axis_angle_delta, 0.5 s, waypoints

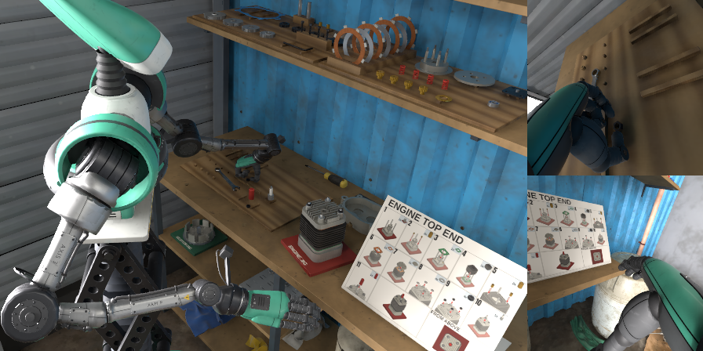R 383 -293 165, 51 29 -81, 84 -38 39, 96, tips 15 -21 118, 21 115 119, 4 116 120, -12 116 116, -28 111 97. L 371 530 12, -1 0 -100, 78 -62 -1, 12, tips 17 -28 106, 17 -66 107, 6 -44 74, -10 -40 65, -22 -39 60. Base. Camera 184 -1098 1038, 13 84 -52, 99 -12 5

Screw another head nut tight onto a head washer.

right position: 0.0 0.0 0.0; gripper: 9.6; thumb: 0.0 0.0 0.0; index: 0.0 0.0 0.0; middle: 0.0 0.0 -0.1; ring: 0.0 0.0 0.0; little: 0.0 0.2 -0.1
left position: 0.0 0.1 -0.9; rotation: 0.69 -0.72 -0.09 0.2; gripper: 1.2; thumb: 0.0 -0.1 0.0; index: 0.0 0.1 0.0; middle: 0.0 -0.1 -0.1; ring: 0.0 0.0 -0.1; little: 0.1 0.0 0.0
